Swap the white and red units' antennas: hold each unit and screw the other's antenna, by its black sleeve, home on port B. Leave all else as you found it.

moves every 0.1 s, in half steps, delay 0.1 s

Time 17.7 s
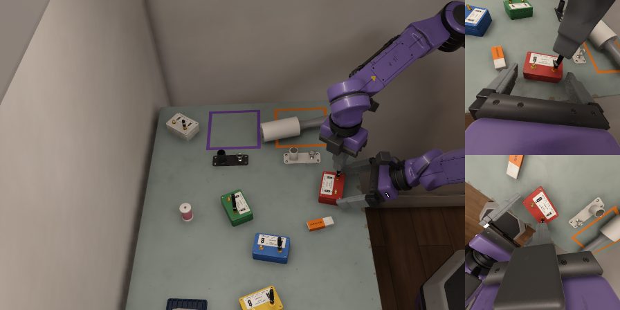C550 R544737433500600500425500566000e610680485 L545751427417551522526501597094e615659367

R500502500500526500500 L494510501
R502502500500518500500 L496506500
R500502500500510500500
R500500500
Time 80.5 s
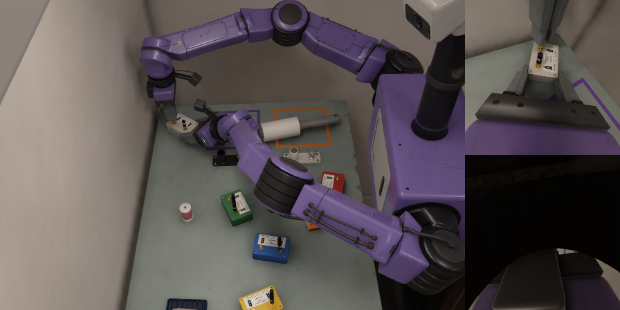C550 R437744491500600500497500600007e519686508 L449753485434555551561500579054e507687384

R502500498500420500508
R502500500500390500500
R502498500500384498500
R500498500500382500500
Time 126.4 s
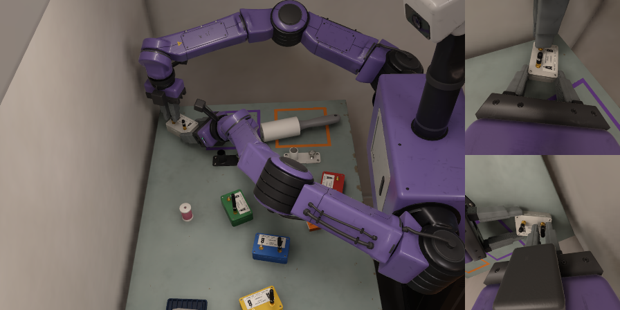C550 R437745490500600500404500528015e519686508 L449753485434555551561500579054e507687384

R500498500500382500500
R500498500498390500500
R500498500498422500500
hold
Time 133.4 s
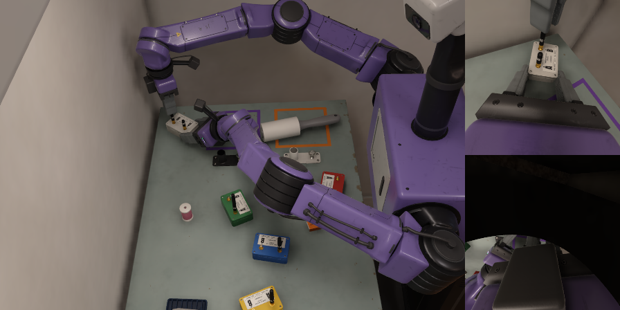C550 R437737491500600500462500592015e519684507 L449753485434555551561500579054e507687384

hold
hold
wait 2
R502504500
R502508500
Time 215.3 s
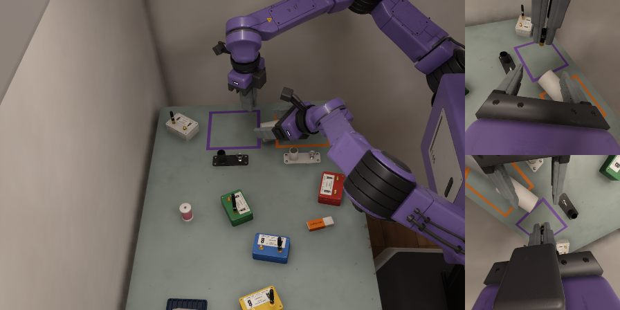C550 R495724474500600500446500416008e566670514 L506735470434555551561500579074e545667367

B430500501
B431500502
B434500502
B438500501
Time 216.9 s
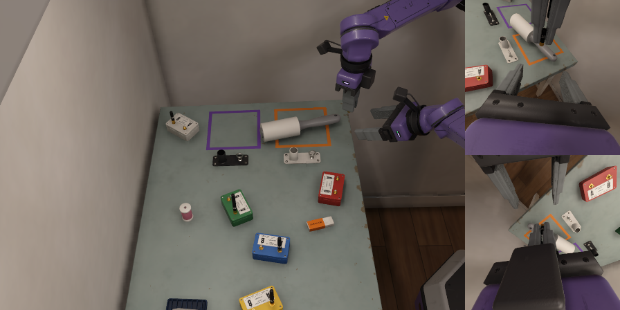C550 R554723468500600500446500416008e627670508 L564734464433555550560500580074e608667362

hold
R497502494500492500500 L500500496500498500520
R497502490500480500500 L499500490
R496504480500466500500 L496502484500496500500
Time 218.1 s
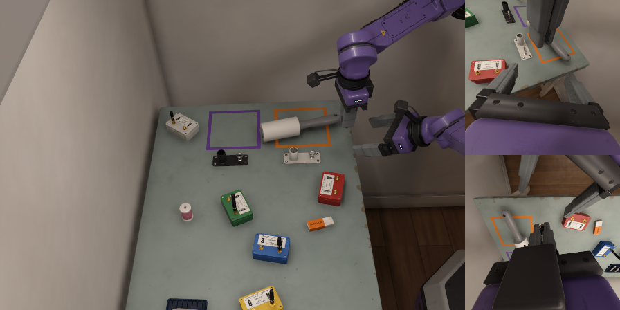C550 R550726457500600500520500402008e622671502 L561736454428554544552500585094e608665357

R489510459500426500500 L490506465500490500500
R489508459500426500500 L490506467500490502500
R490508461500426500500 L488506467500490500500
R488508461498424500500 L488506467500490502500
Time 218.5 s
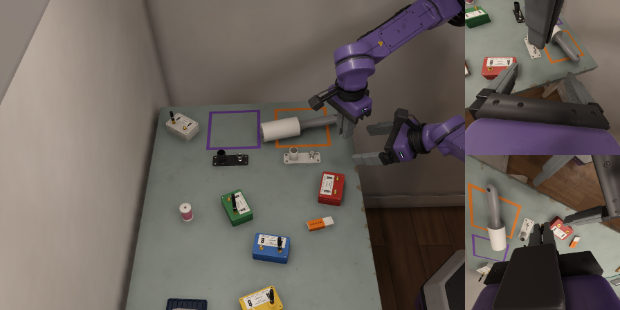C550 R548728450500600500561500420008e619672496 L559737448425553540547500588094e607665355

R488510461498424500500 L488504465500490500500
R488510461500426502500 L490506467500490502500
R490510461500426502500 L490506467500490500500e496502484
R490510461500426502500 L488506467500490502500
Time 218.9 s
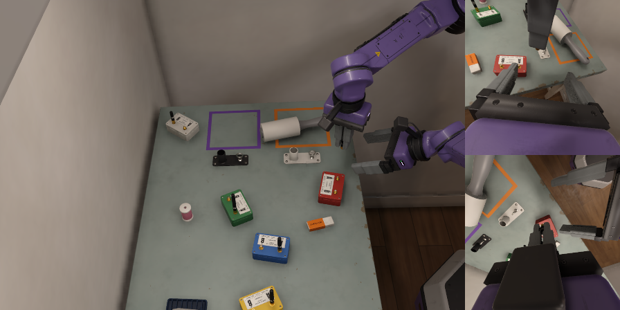C550 R546730443500600500589500455008e616673491 L558738442423553536542500591094e608664353

R489510459500426500500 L488506465500490500500
R487508459500426500500 L488506467500490502500
R488508461500426500500 L488506467500490500500
R490508461500426500500 L488504467500490502500
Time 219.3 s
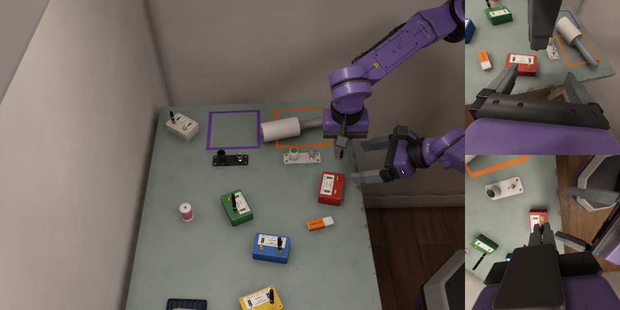C550 R544731436500600500600500499008e613674485 L555739436420552531536500593094e607664350

R490510461500426500500 L488506467500490500500
R489510459500426500500 L488506467500490502500
R488510461498426500500 L488506467500490500500
R488510465498432500500 L486506469500492502500e496504486
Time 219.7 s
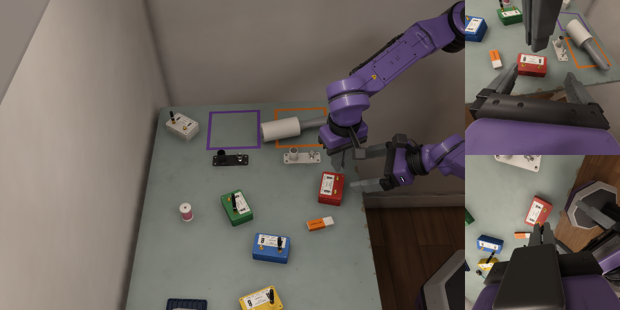C550 R542733429500600500590500543008e611676479 L553740431418552526531500595094e607664348

R490512469500442502500 L487508473500492500500e494508487
R493518477500456502500 L486512481
R496520482500470500500 L487514489500496500500
R497518492500484500500 L487512495
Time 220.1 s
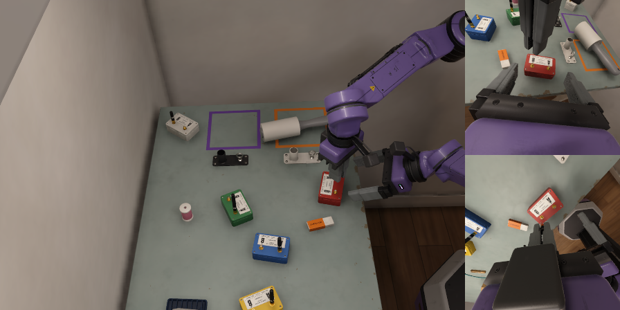C550 R541735424500600500571500570008e609678473 L551742426417551523527500596094e607665346

R500516496 L492510501
hold
L498502500
hold
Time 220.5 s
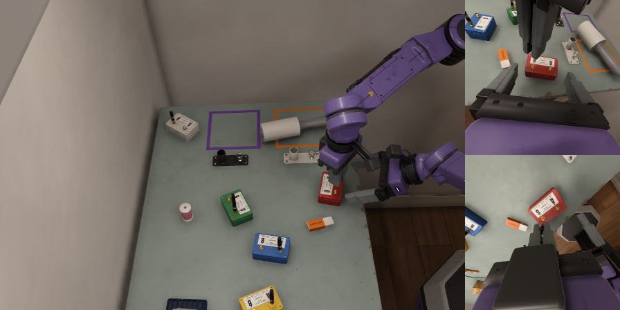C550 R541738423500600500568500573008e608680472 L550744426417551523526500596094e606666347

L500500500
hold
L500502500
R500502500 L494510503
R500506500 L488520503
R500510500 L480530504
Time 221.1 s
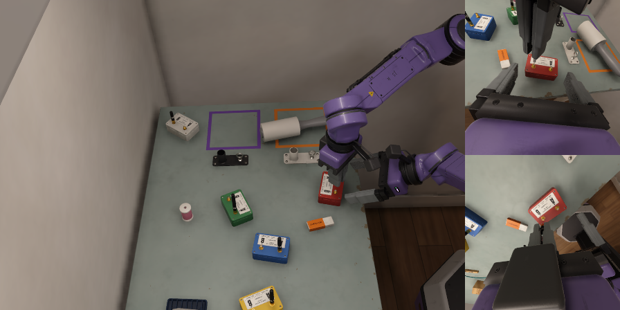C550 R541738423500600500568500573008e608680472 L549744426417551523526500596094e606666347

R500510500 L476534505
R500510500 L479534506
R500508500 L481530506
L486522504
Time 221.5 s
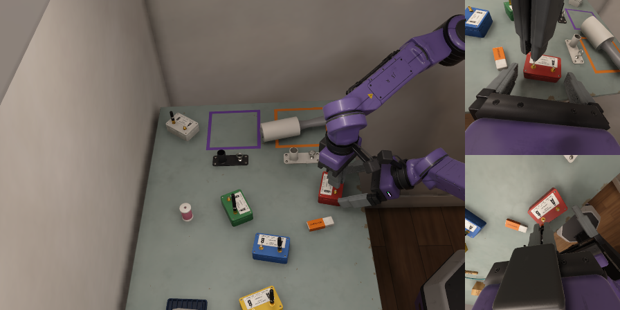C550 R541740423500600500568500573008e608681473 L546750427417551522526500596094e604670349

R500504500 L488516503
hold
hold
hold
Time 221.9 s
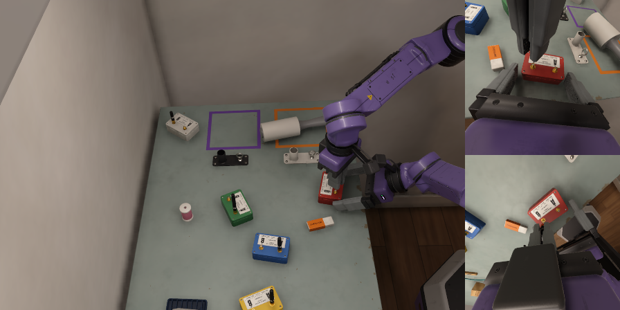C550 R541741423500600500568500573008e608681473 L543753428417551522526500596094e602673351

L502500500500500500460
L502500500500500500460
L500500500500500500460
L500500500500500500490
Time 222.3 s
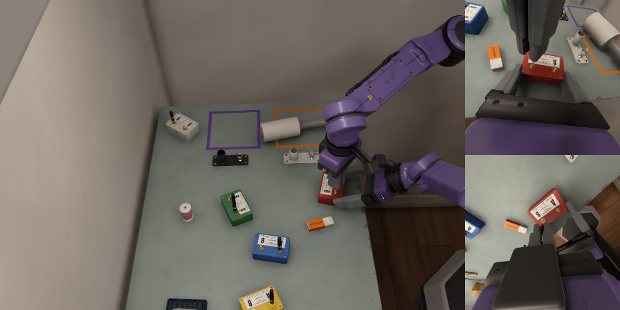C550 R541741423500600500568500573008e608681473 L543753428417551523526500596079e602673351

L500500500500500500490
L500500500500500500490
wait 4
R502508502
R502514502498500498500
R502518502
R500518502
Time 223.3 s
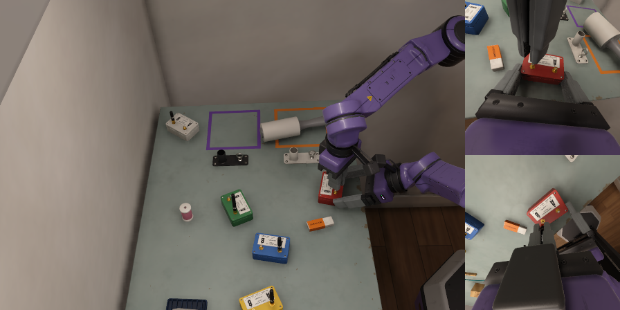C550 R541742423500600500568500573008e608682473 L543753428417551523526500596079e602673351

R500516500
R500512500
R500508500
hold
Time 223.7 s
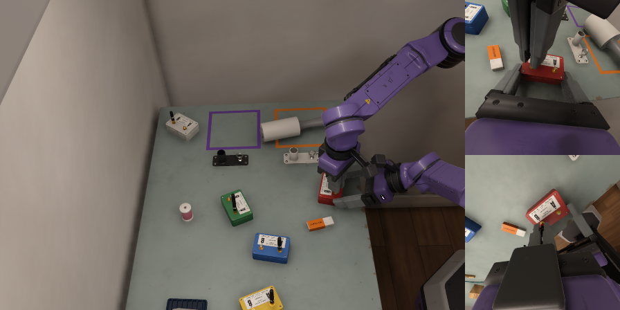C550 R541745423501600499568500573008e607683474 L543753428417551523526500596079e602673351

R500506500
R500506500500506500500
R500506500502546500500
R500506500502590500500
R500506500502624500500
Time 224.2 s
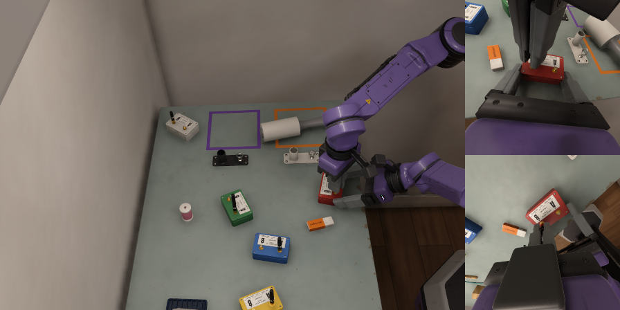C550 R541745423500600499573500568008e607683474 L543753428417551523526500596079e602673351

R500506500500636500500
R500506500500638500500
R500506500500638498500
R500506500500638498500
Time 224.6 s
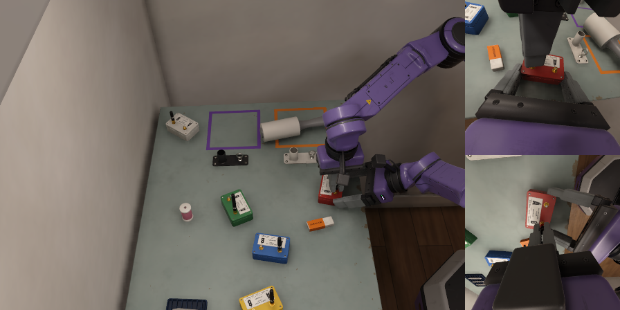C550 R541745423500600500600500499008e607683474 L543753428417551523526500596079e602673351

R500506500500640498500
R500506500500640500500
R500506500500640500500
R500506500500640498500
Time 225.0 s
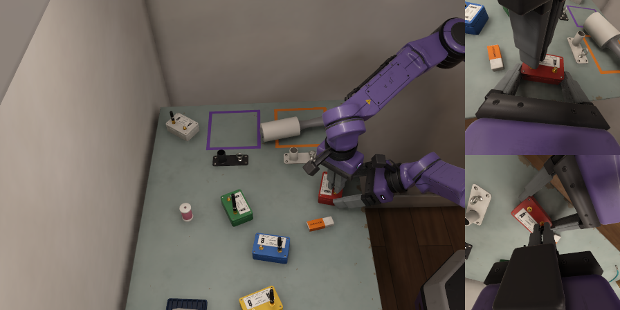C550 R541745423500600500566500425008e607684474 L543753428417551523526500596079e602673351

R500506500500640498500e500498496
R500506500502638498500
R500506500502638498500
R500506500502638498500
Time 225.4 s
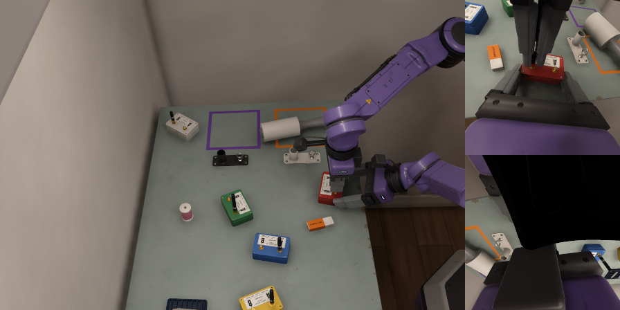C550 R541745423500600499489499401008e607683474 L543753428417551523526500596079e602673351

R500506502500640498500
R500506502500640500500
R500506502500640500500
R500506500502640498500
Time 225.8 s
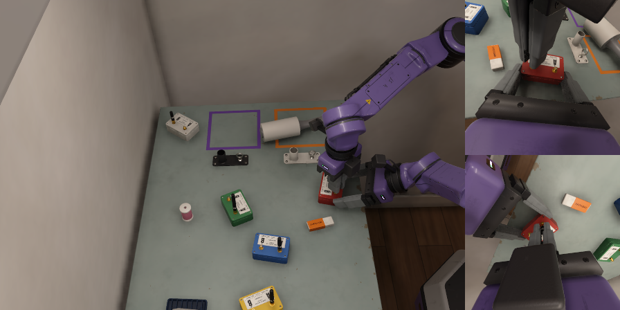C550 R541745423500600499419500441008e607683474 L543753428417551523526500596079e602673351

R500506500502640498500
R500506500502640498500
R500504500500632498500
R500500500500592498500
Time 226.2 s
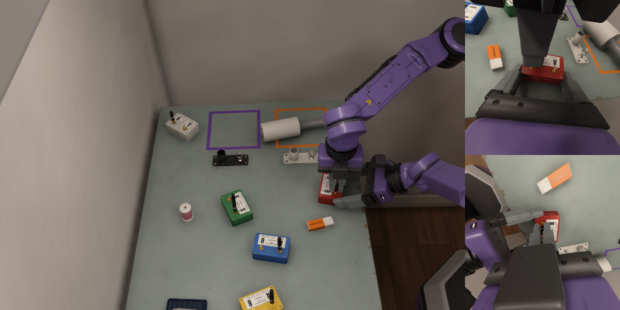C550 R541745423500600500402500521008e607683474 L543753428417551523526500596079e602673351

R500494500500548498500
R500494500500516500500
hold
hold
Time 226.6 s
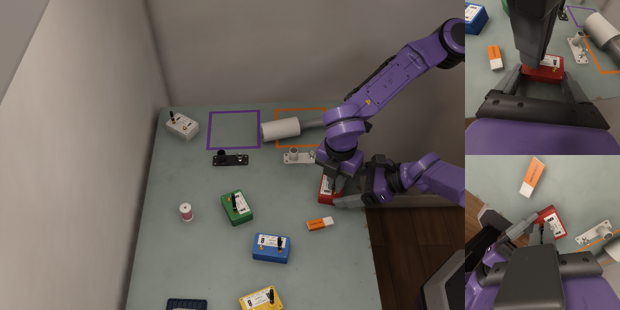C550 R541745423500600500418500558008e607683474 L543753428417551522526500596079e602673351

hold
R500496500
R500500500
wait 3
R500496500500454500510
R500496500500408500508
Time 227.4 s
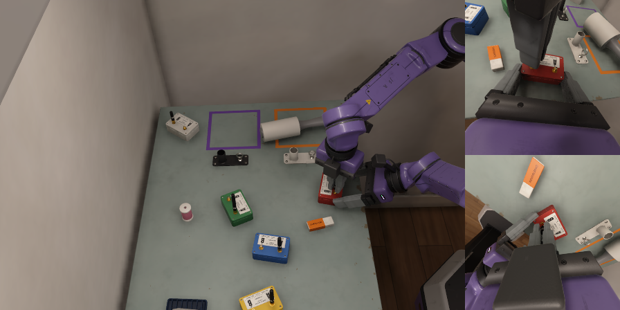C550 R541745423500600500419500558008e607683474 L543753428417551522526500596079e602673351

R500496500500372500500
R500500500500364500500
R500500500500362500500
R502502500498362500500
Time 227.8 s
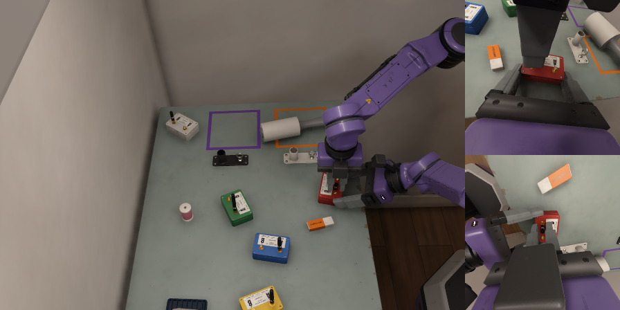C550 R541744423500600500400500498016e607683474 L543753428417551523526500596079e602673351

R502502500498362500500
R500502500498362500500
R500500500500362502500
R500500500500362502500
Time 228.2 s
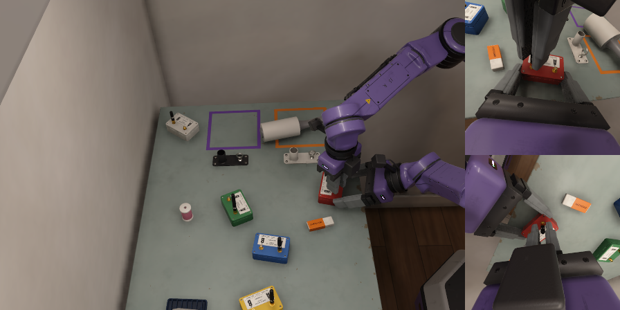C550 R541744423501600499434500425016e607683474 L543753428417551523526500596079e602673351

R500500500500362502500
R500500500498362500500
R500500500498362500500
R500500500498362500500
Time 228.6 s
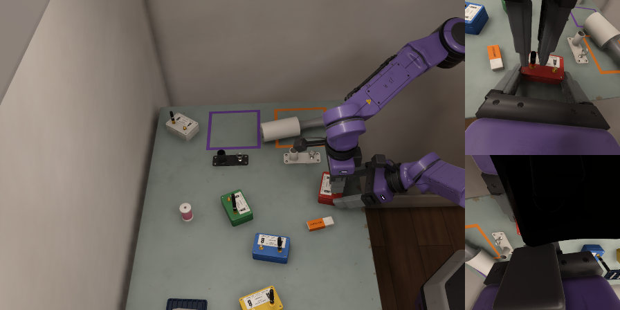C550 R541744423500600500511500401016e607683474 L543753428417551523526500596079e602673351

R500502500500362502500
R500502500500362502500
R500502500500362500500
R500500500500362500500
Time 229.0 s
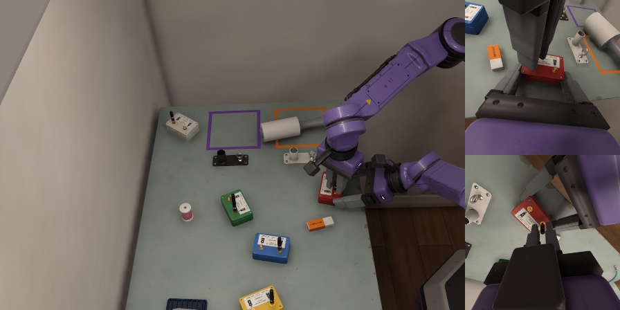C550 R541745423500600500581500442016e607683474 L543753428417551523526500596079e602673351

R500500500500362500500
R500500500498362500500
R500500500498362500500
R500500500498370500500
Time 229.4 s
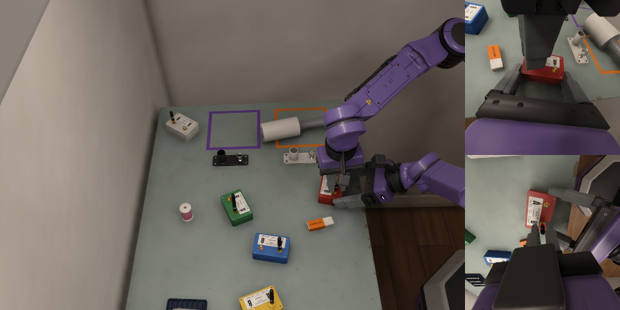C550 R541745423500600500598500521016e607683474 L543753428417551523526500596079e602673351

R500500500500408500500
R500500500
hold
R500500500500498500484
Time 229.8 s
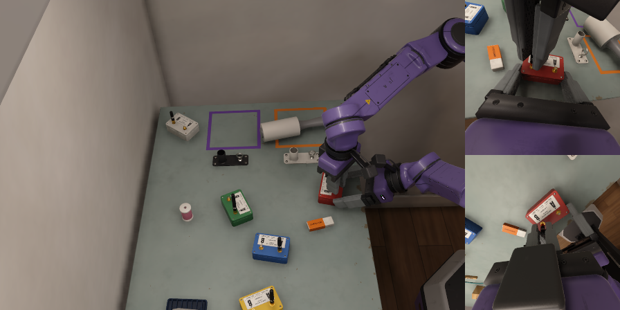C550 R541745423500600500568500573016e607684474 L543753428417551523526500596079e602673351

hold
hold
hold
R500500500500508500500
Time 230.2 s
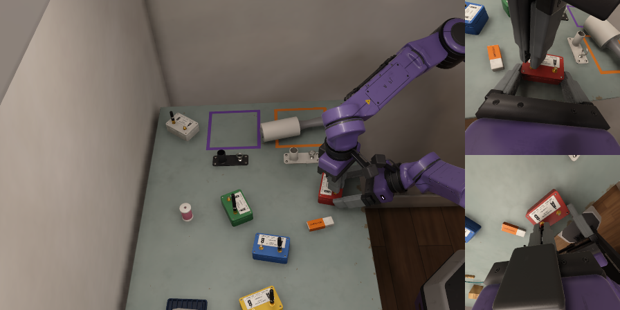C550 R541745423500600500568500574007e607684474 L543753428417551523526500596079e602673351

R500500500500546500500
R500500500500590500500
R500500500502622500500
R500500500502634500500
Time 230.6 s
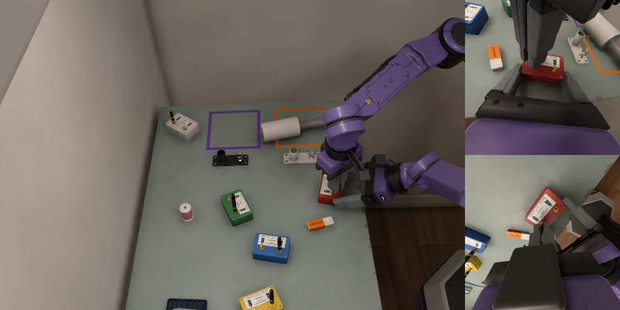C550 R541745423500600499588500548007e607684474 L543753428417551523526500596079e602673351

R500500500500638500500
R500500500500638500500
R500500500500638500500e502494498
R500500500500638498500
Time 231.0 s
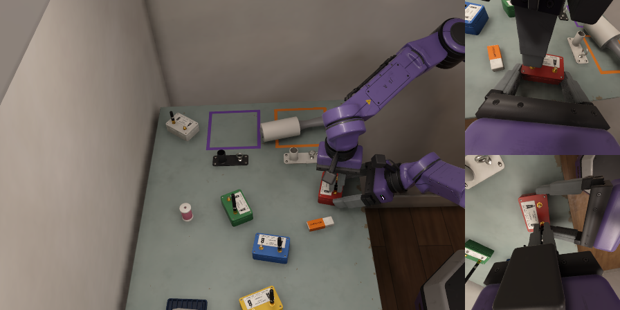C550 R541745423500600500595500468007e607684474 L543753428417551523526500596079e602673351

R500500500500638498500
R500500500500638500500
R500500500502638500500
R500500500502638500500
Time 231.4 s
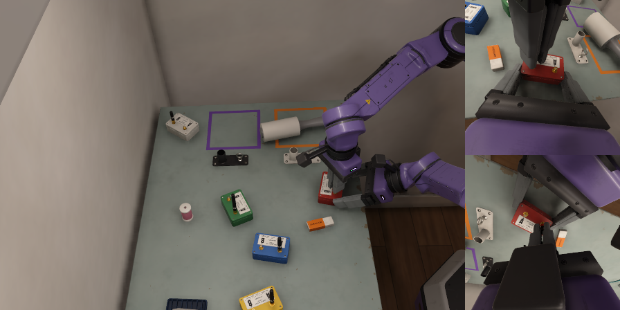C550 R541745423500600499540499408007e607683474 L543753428417551523526500596079e602673351

R500500500500638498500
R500500500500638498500
R500500500500638498500
R500500500502638500500
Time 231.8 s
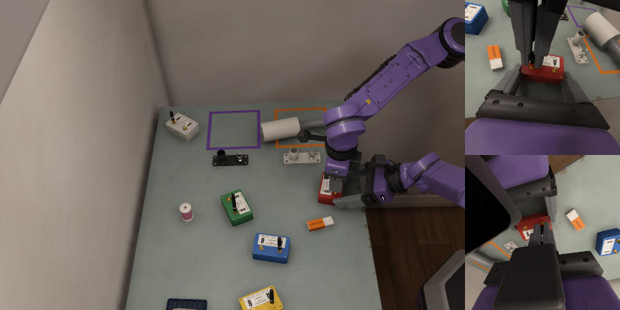C550 R541745423500600499459500409007e607683474 L543753428417551523526500596079e602673351

R500500500502638500500
R500500500500638500500
R500500500500638498500
R500500500500638498500
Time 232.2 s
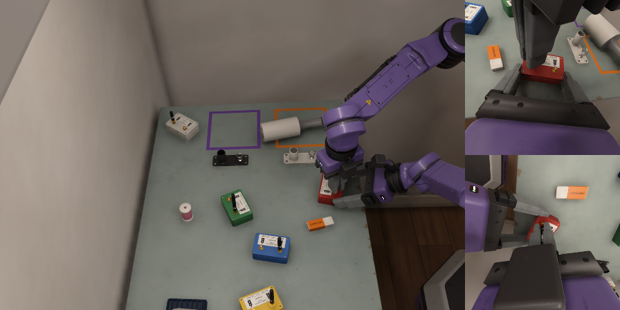C550 R541745423500600500405500469007e607684474 L543753428417551523526500596079e602673351

R500500500500638498500
R500500500500630500500
R500500500500592500500
R500500500500548500500
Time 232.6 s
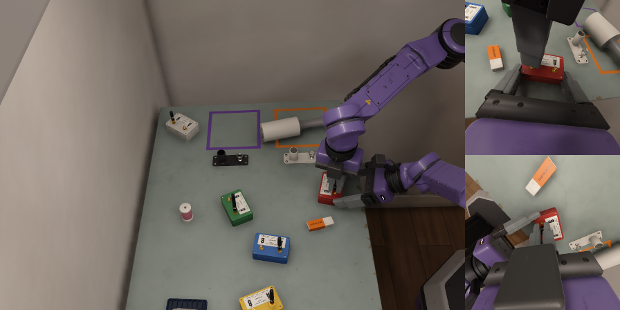C550 R541745423500600500412500547007e607684474 L543753428417551523526500596079e602673351

hold
hold
hold
R500500500500454500510
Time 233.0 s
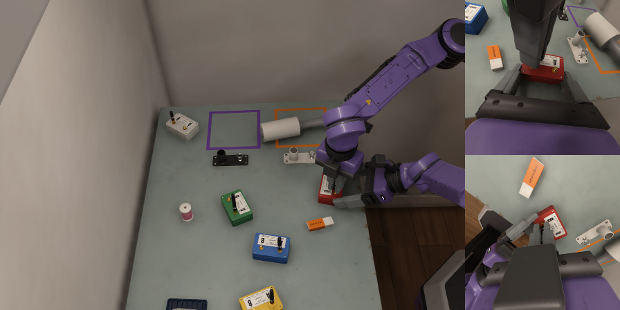C550 R541745423500600500419500558007e607684474 L543753428417551523526500596079e602673351

R500500500500408500508
R500500500500372500500
R502500500500364500500
R502500500500362500500
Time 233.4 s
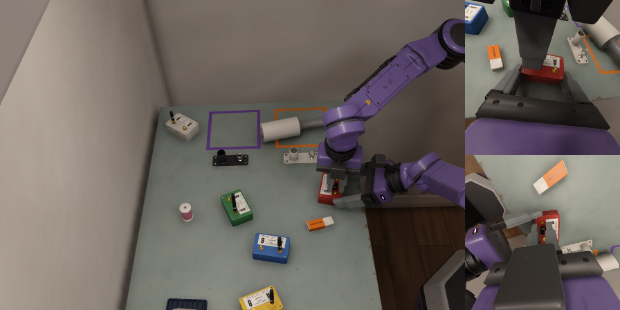C550 R541745423500600500400500509015e607684474 L543753428417551523526500596079e602673351

R500500500500362500500
R500500500498362500500
R500500500498362500500
R500500500498362502500
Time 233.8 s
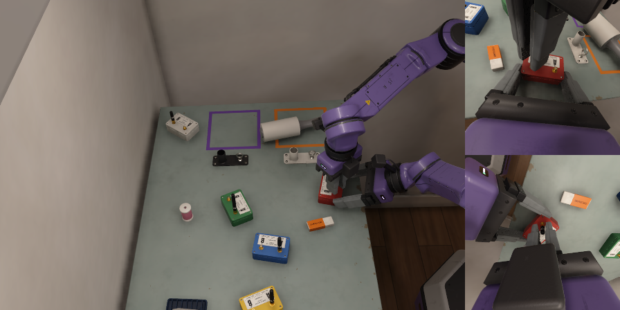C550 R541745423501600500426500432015e607684474 L543753428417551523526500596079e602673351

R500500500500362502500
R500500500500362502500
R500500500500362500500
R500500500500362500500
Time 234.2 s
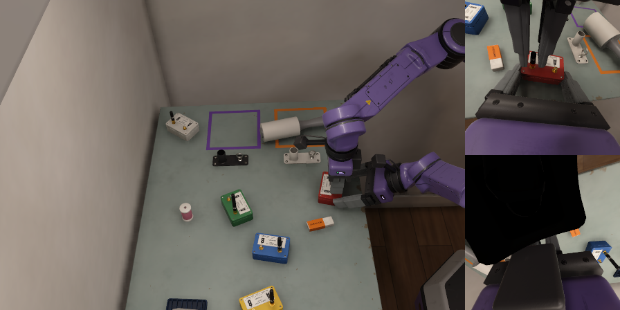C550 R541745423500600500501500400015e607684474 L543753428417551523526500596079e602673351

R500500500498362500500
R500500500498362500500
R500500500498362500500
R500500500500362502500
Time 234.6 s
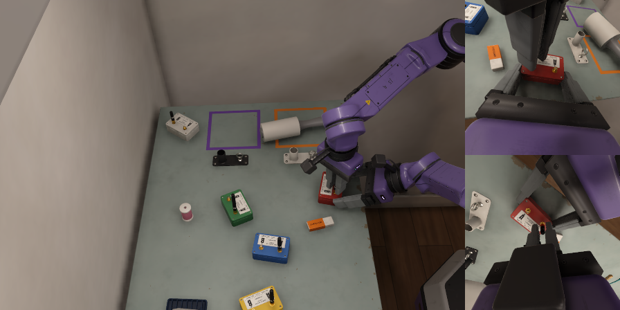C550 R541745423501600500575499434015e607684474 L543753428417551523526500596079e602673351

R500500500500362502500
R500498500500362500500
R500498500500362500500
R500500500500362500500
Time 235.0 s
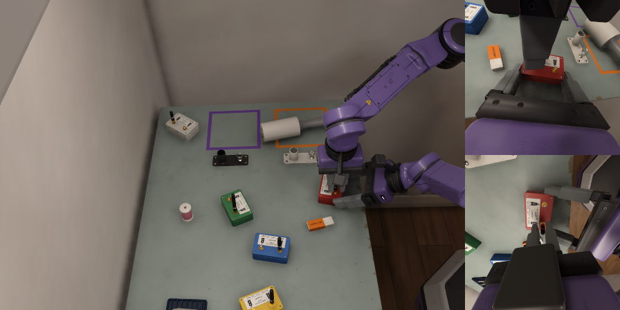C550 R541745423500600500599500511015e607684474 L543753428417551523526500596079e602673351

R500500500498370500500
R500500500498408500500
hold
R500500500500486500500
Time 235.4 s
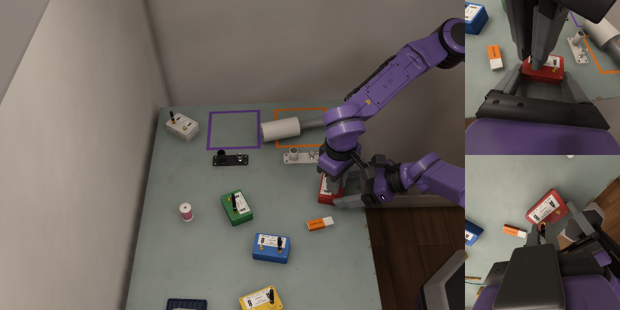C550 R541745423500600499570500572015e607684474 L543753428417551523526500596079e602673351

R500500500500498500484
hold
hold
hold
hold
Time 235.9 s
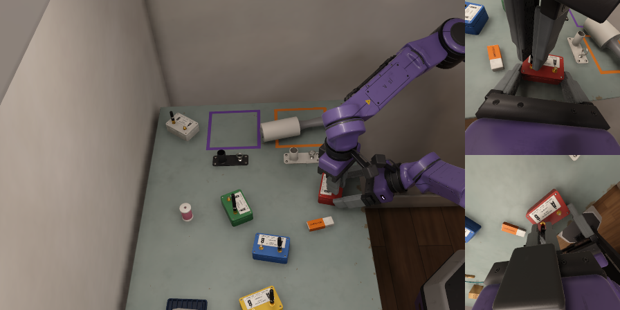C550 R541745423500600499568500574015e607684474 L543753428417551523526500596079e602673351

hold
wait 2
R500500500502508500500
R500500500502546500500
R500500500502590500500
